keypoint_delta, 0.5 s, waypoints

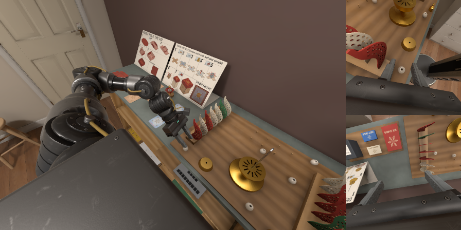R 638 246 -3, 0 100 0, -69 0 72, 110. L 64 508 325, 55 75 -38, -57 -1 -82, 42. Base. Camera 594, 0 72 69, 100 0 0

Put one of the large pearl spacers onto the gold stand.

R500500500 L498555494498505505496504506 B500500500
